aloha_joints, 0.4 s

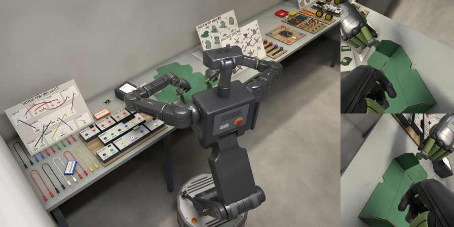R joints 71 60 -74 101 107 -61 -67, 474 -205 927, 24 3 -97, -9 100 1, 17, tips 17 25 106, 17 69 108, 6 43 74, -10 40 66, -21 39 60. L joints 81 37 -87 110 77 -51 -15, 453 15 930, 25 2 -97, -9 100 -1, 16, tips 17 -25 106, 17 -69 108, 6 -43 75, -10 -40 66, -21 -39 60. Torso joints 408. Base. Camera -917 671 2212, 67 -27 -69, -41 -91 -3
[1.408, 0.638, -1.513, 1.919, 1.340, -0.890, -0.257, 0.17, 0.017, -0.025, 0.106, 0.017, -0.069, 0.108, 0.006, -0.043, 0.075, -0.010, -0.040, 0.066, -0.021, -0.039, 0.060, 1.247, 1.044, -1.288, 1.759, 1.873, -1.067, -1.169, 0.17, 0.017, 0.025, 0.106, 0.017, 0.069, 0.108, 0.006, 0.043, 0.074, -0.010, 0.040, 0.066, -0.021, 0.039, 0.060, 0.408, 0.000, 0.000, 0.000]

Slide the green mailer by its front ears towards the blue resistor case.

[1.361, 0.636, -1.563, 1.888, 1.292, -0.822, -0.276, 0.12, 0.017, -0.028, 0.106, 0.018, -0.066, 0.107, 0.006, -0.044, 0.074, -0.010, -0.041, 0.066, -0.021, -0.039, 0.060, 1.186, 1.029, -1.306, 1.731, 1.844, -1.018, -1.212, 0.13, 0.017, 0.028, 0.106, 0.017, 0.066, 0.107, 0.006, 0.043, 0.074, -0.010, 0.040, 0.065, -0.021, 0.039, 0.059, 0.407, 0.000, 0.000, 0.000]
